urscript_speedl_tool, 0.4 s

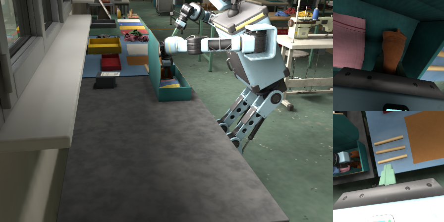R 56 468 2431, -47 88 -9, -17 0 98, 0. L 3 680 2187, -3 99 17, -16 -17 97, 24. Base. Camera 710, 1 40 92, 100 -2 0

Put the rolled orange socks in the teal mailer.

speedl(in_tool([0.000, 0.000, 0.000, 0.00, 0.00, 0.00]), a=5) # right
rq_move(254) # right
speedl(in_tool([0.000, -0.001, 0.000, 0.00, 0.00, 0.00]), a=5) # left
rq_move(169) # left
set_base([0.000, 0.000, 0.000])
